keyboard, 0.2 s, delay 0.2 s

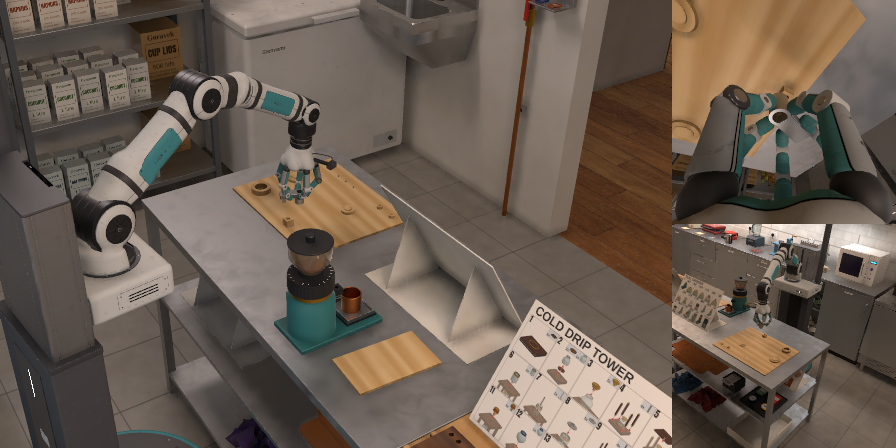R -99 1247 2100, -9 100 -2, -98 -10 -19, 39, tips 0 -28 146, 19 -6 143, 19 20 146, -18 21 146, -19 -6 143. Base. Camera 2146, 1 54 84, 100 -1 0

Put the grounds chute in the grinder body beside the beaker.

> a4 r8 s22 e15 x15 middle -1 1 -1 ring 1 0 0
